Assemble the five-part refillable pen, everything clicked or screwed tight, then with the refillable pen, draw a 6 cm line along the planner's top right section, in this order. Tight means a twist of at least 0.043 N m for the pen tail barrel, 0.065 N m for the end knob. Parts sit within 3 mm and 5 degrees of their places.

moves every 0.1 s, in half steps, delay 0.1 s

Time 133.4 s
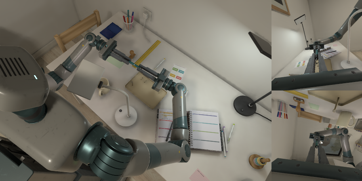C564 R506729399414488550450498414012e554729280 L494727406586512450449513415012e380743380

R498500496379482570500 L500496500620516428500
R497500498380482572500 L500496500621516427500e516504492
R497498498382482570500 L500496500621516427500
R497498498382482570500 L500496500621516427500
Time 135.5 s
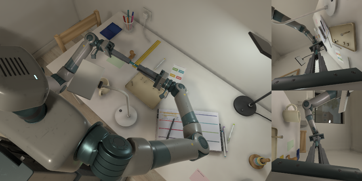C564 R506729398414488550516401504012e568713283 L494727406586512450502597526012e385745377

hold
hold
hold
R501500496
R518502486e511486499
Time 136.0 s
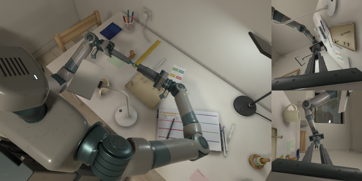C564 R506728398414488550516401504026e569713283 L494727406586512450502597526012e385745377

R538504474504498495500e521472493
R553508465523494474500e527462495
R552516462544488451500
R533522467568480429500
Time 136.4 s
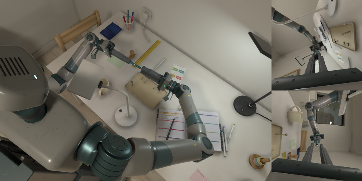C564 R513730394413491548509400497026e571709281 L494727406586512450502597526012e385745377

R514530475583474417500 L498498499496498502500
R492534484591468416500e505486529 L497498500480496510500
R480538490593464418500e498496529 L496498499461494518500
R472540493594460422500 L496498499443494524500
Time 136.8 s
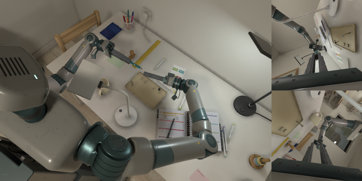C564 R515735390407513536469419450026e574704283 L494727406586511450499598520012e385745377

R468538498596458426500 L498496499433494527500
R467540500597454428500 L498498499427494529500
R463538502596450433500 L498498499423494531500e503504490
R465538503595448434500 L498500499420494534500
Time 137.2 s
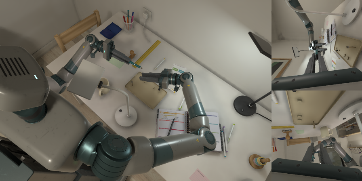C564 R510742390411536526464478409026e573704288 L494727406586505450483597480012e384745376

R465536503595444437500 L498498499417496534500
R466536504595442437500 L498498499414498535500
R466534504592440438500 L498498499412500535500
R469532507591440436500 L498498499408502537500e501504493
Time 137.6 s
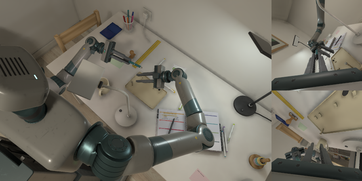C564 R504749391420554524500540408026e572705291 L494727406587498451466570437012e383746374

R472530506589438435500 L498498499405504537500
R474528507587436434500 L498496499402506538500
R475528506584434431500 L498498499401508539500
R479526507580432428500 L497498498398512539500
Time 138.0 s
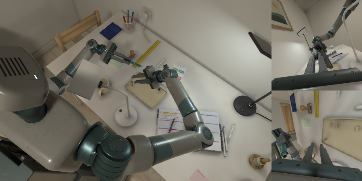C564 R500755392434569530550570449026e572705291 L494727406587490452454516413012e383747373

R483524505576432422500 L497500498394514541500
R488522506573432417500 L498498499394518541500e496500502
R491520505568432413500 L498498499394520541500
R496516505558438413500 L498498499401522539500
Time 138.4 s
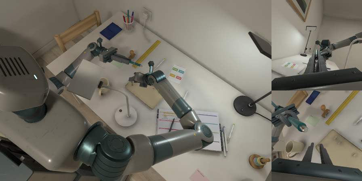C564 R497759393455579541588547507026e572705293 L494727406586481453450452428012e380747373

R499512504546446422500 L498498499413520533500
R499506502529466447500 L498498499443514521500
L498498499471506511500
hold
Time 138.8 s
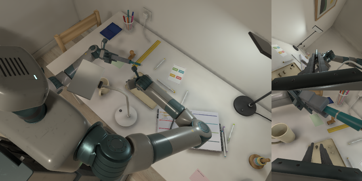C564 R497762394475582552591502541026e570705296 L494727406585474455456418464012e379747374

hold
R498500499500500500500 L498498499500500500500
hold
R500502500500500500495
R501514498
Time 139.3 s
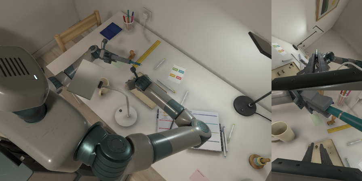C564 R497762394476582552591500542026e570705296 L494727406586474455457416466012e379747374

R502528497 L500498497
R501534496e494510495
R500530497e495508496
R498518499
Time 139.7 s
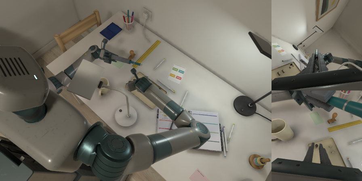C564 R497767394476582552591500542021e569707295 L494727406586474455457416466012e379747374

hold
R498500499
hold
R498498499500500500494
hold
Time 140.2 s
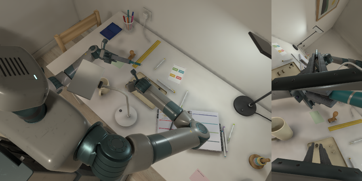C564 R497768394476582552591500542021e569707295 L494727406586474455457416466012e379746373

R498498499500500500494
hold
R500498497500500500496
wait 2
R498498499
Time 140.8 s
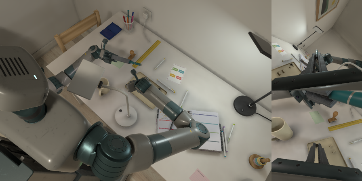C564 R497768394476582552591500542011e569707295 L494727406586474455457416466012e379746373

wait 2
R498488499
R498476499
R502454497500502500500
R503436492498510506500
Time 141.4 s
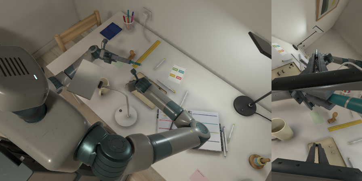C564 R497766394476582552591500541011e569707295 L494727406586474455457416466012e379746373

R505416481487536523500
R503404470480562542500e511488486
R509396459471582556500e513492474
R517394455472588562500e517490465
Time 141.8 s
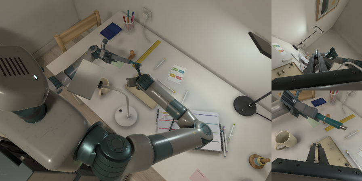C564 R498752390475582551597517518011e571704294 L494727406585474455457416466012e379746373

R530396458472590565500e520486455
R542398462473588567500
R555402472471588569500
R563408481472586572500
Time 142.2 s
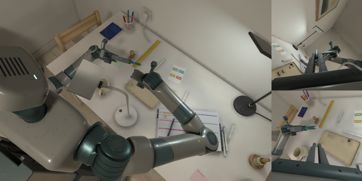C564 R504734384471581552578551464011e575702287 L494727406586474455457416466012e379746373

R566416496473584573500
R567426509474582576500
R552446531474578579500
R533466549474574579500e491520493
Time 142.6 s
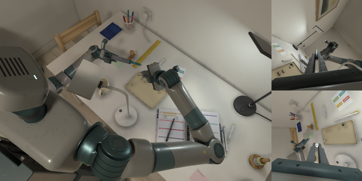C564 R515720383463575555523565427011e578699277 L494727406586474455457416466012e379746373

R504492556479556562500
R481508554488536541500
R467516543494518521500
R467516530
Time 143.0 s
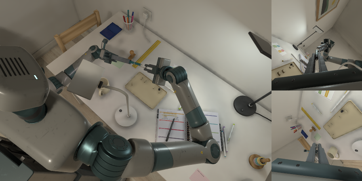C564 R516719392456567559477555420011e576703278 L494727406586474455457416466012e379746373

R479508517
R489504507
hold
R498498499
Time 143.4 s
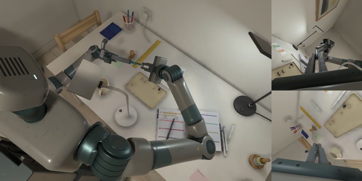C564 R513721395456567560474554420011e573706282 L494727406586474455457416466012e379746373

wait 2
R499498502
R499498504
R496500505
R495500503
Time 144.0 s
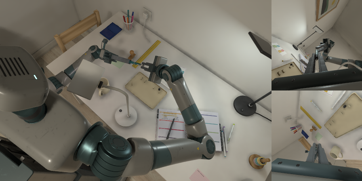C564 R513721396456567560474554420011e573706282 L494727406586474455457416466012e379746373

R493500502
hold
R493498499
R492500501
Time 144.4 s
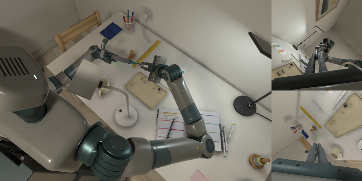C564 R513721397456567560474554420011e572707283 L494727406586474455457416466012e379746373

R490500503
hold
R494498501
L498498499
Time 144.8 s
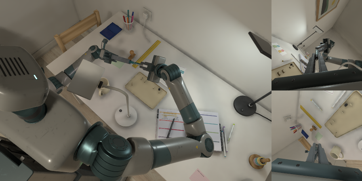C564 R511721397456567560474554420011e572707284 L494727406586474455457416466012e379746373

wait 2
R494500501
R490500503
R489502504
R489502504
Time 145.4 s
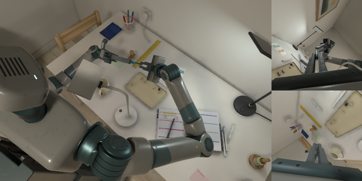C564 R511722397456567560474554420011e572708284 L494727406585474455457416466012e379746373

R490500503
hold
hold
hold
